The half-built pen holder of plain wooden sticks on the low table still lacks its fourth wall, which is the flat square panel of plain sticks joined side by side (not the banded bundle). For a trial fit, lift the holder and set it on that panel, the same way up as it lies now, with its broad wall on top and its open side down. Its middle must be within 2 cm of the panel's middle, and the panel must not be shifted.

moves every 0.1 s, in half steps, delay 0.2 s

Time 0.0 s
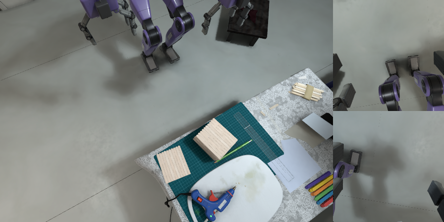C570 R452606360500600500412500452128e371543385 L549611377500600500412500452128e619558425

hold
R501500498
R502502492498500499500
R505504482497502496500e500512500
R508506473495504493500e498522504
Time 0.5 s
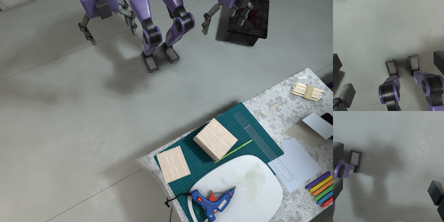C570 R452606359500600500412500452128e371543385 L549611377500600500412500452128e619558425

R510510460492504489500e499530506
R514514449491506488500e501540503
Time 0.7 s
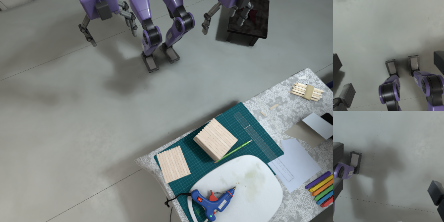C570 R452606357502600498412501453128e371545385 L549611377500600500412500452128e619558425

R517516439489506487500e502548501
R521518432488506484500e507556499
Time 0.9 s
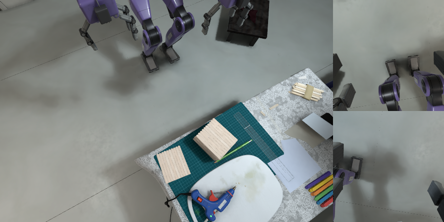C570 R454608350507600494411504455128e371549385 L549611377500600500412500452128e619557425

R528522424484506482500e514562496
R532526420484506482500e517568493
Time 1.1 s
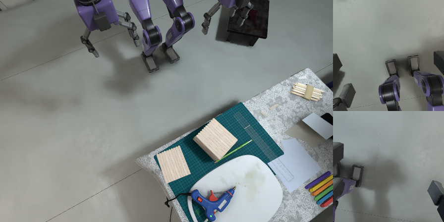C570 R456609345511599491410506456128e372555385 L549611377500600500412500452128e619558425

R536528417484504482500e524574490
R542532414483502482500e533576486
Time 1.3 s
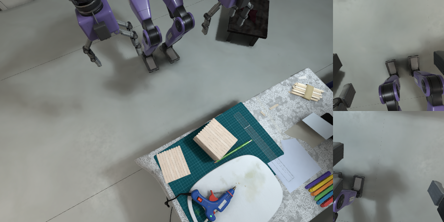C570 R459612337517598486410509458128e374562383 L549611377500600500412500452128e619558425

R554534413482500483500e541578479
R564536416483498486500e551576473
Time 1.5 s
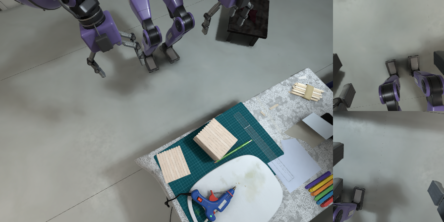C570 R463615327523595481410513458128e378570381 L549611377500600500412500452128e619558425

R573536419483496486500e559574471
R582534424482494488500e566568467
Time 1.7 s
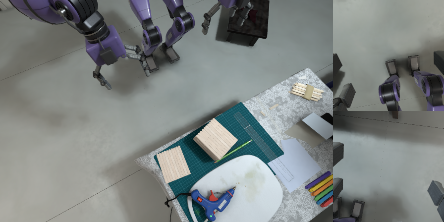C570 R469619318528593475411516457128e383578378 L549611377500600500412500452128e619558425

R592530432481492489500e572562464
R602524437480490491500e577552462
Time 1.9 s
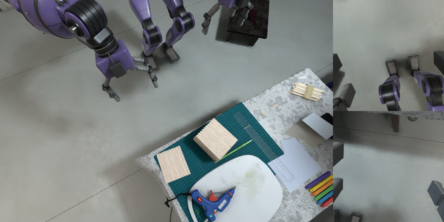C570 R477623309533590470413517455128e391585374 L549611377500600500412500452128e619558425

R608518445481488494500e580544462
R608512452480486496500
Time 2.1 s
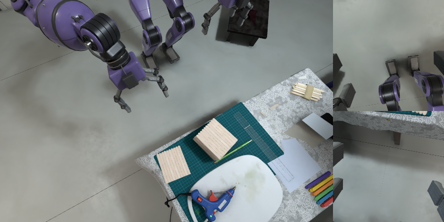C570 R487627302537586466415517451128e399591369 L549611377500600500412500452128e619558425

R608508461480484498500
R604502468480484498500
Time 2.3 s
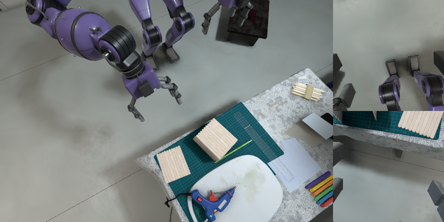C570 R499628296540583462417514445128e408594365 L549611377500600500412500452128e619558425

R596496475482486499500
R585492482484488500500e560506473
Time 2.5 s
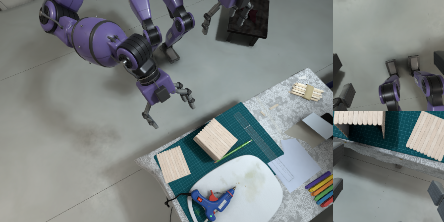C570 R511629292542581459421510440128e417597361 L549611377500600500412500452128e619558425

R574490486485488499500e549500477
R560492490488490500500e541500484
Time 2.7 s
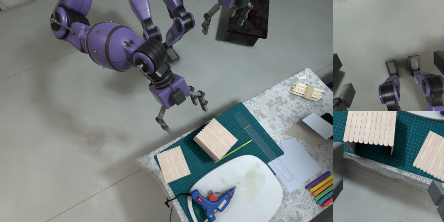C570 R523628289544578455425505434128e424597358 L549611377500600500412500452128e619558425

R544492494491494500500e531500489
R529494497494496499500
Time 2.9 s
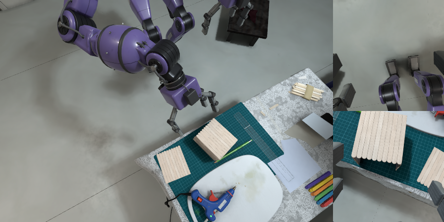C570 R528628288546576454427503432128e429597356 L549611377500600500412500452128e619558425

hold
hold
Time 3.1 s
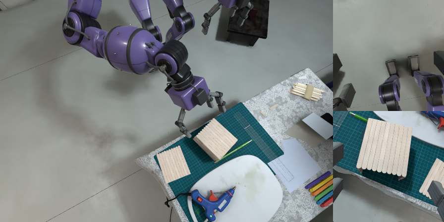C570 R533627287547575453428501430128e431597355 L549611377500600500412500452128e619558425

R501502498
R508520493
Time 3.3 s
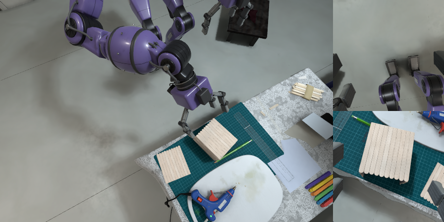C570 R534627287547574452429500430128e431597355 L549611377500600500412500452128e619558425

R516542488
R526564478
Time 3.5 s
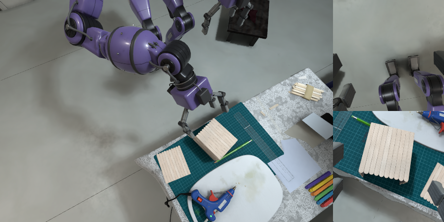C570 R534628287547574452429500430128e432598355 L549611377500600500412500452128e619558425

R533574473
R533566473
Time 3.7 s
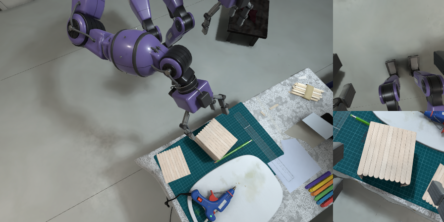C570 R536633285547574453429500430128e436600356 L549611377500600500412500452128e619558425

R527552476498500499467
R519532481
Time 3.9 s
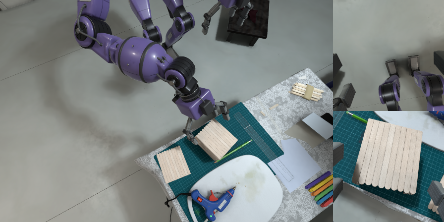C570 R540642282547575453429500430128e441602356 L549611377500600500412500452128e619558425

R512520491
R506508494
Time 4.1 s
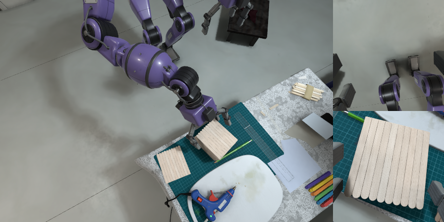C570 R542647279547574453429500430128e444603356 L549611377500600500412500452128e619558425

R501504498
hold
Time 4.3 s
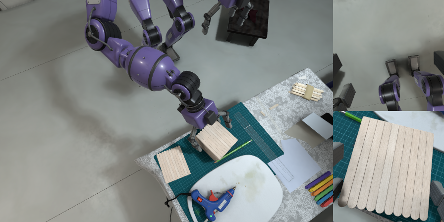C570 R544648278547574452429500430127e445603356 L549611377500600500412500452128e619558425

hold
hold
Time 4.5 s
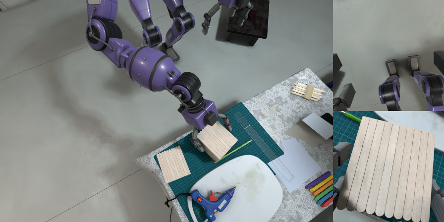C570 R544648278547574452429500430100e445603356 L549611377500600500412500452128e619558425

hold
R498484499500500500495
R496464498
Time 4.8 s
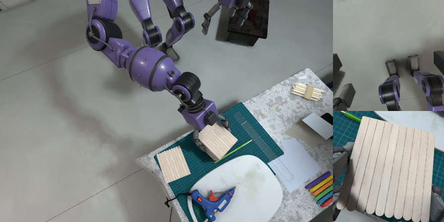C570 R544648278547574452429500430100e445603356 L549611377500600500412500452128e619558425

R486442492500506500500
R474430486500512500500
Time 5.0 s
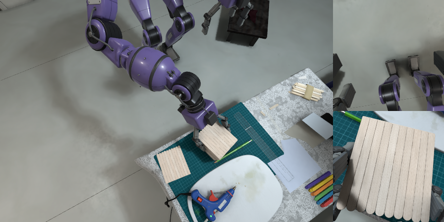C570 R543645278547574452429500430100e445602355 L549611377500600500412500452128e619558425

R454430472500516500500
R438442464500518500500
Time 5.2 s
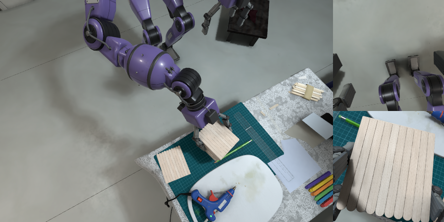C570 R541639277546574451427500432100e443600354 L549611377500600500412500452128e619558425

R424460456500518500500
R417476452500520500500
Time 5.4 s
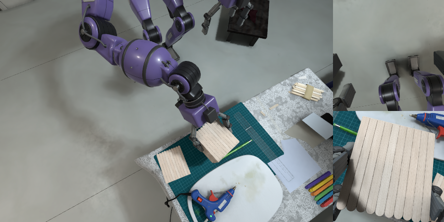C570 R536632274543574448422500437100e439598353 L549611377500600500412500452128e619558425

R415488451500520500500e461482497
R414500453499522502500
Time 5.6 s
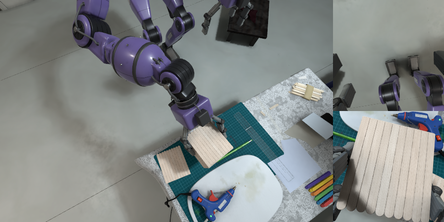C570 R527628269539574445418500442100e435596353 L549611377500600500412500452128e619558425

R423508458499522502500
R438514464500522500500
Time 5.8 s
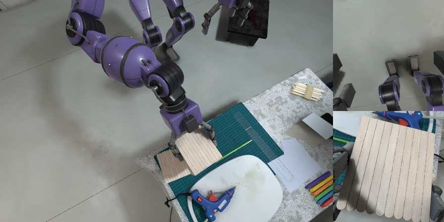C570 R515627262533574441413500451100e431594352 L549611377500600500412500452128e619558425

R461514476500518500500
R481510489499514502500
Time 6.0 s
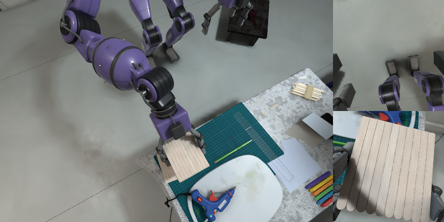C570 R510628259529574440410500456100e430594353 L549611377500600500412500452128e619558425

R495504497
hold
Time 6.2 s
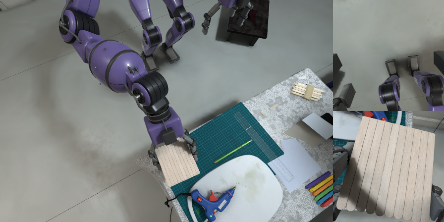C570 R506630257526574438407500462100e430595353 L549611377500600500412500452128e619558425

R500500500
hold
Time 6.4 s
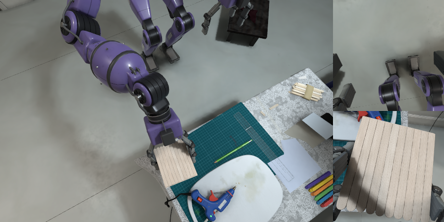C570 R505630257524574437407500464100e430595353 L549611377500600500412500452128e619558425

R499502502
R499514502
R500528500499500497500
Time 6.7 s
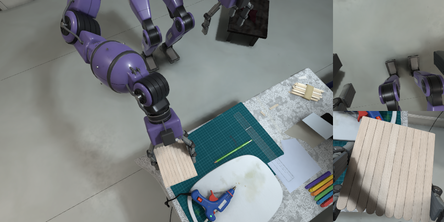C570 R505630257524574437407499464100e430595353 L549611377500600500412500452128e619558425

R500548500
R498562499
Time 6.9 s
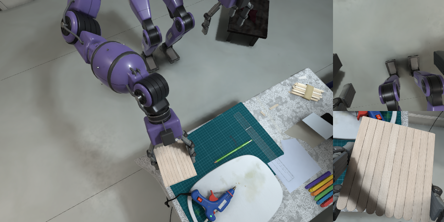C570 R505633257524574437407500464100e430596354 L549611377500600500412500452128e619558425

R500556500
R500542500
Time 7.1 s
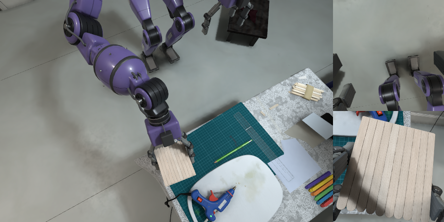C570 R505640257525574437407501464100e431599356 L549611377500600500412500452128e619558425

R500528500
R499520502
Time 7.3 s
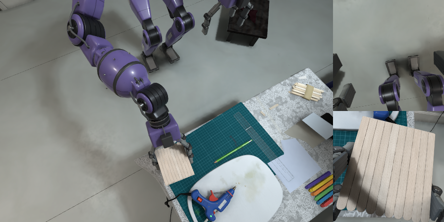C570 R505645257525574437407500464100e432600357 L549611377500600500412500452128e619558425

R500510500
R500506500
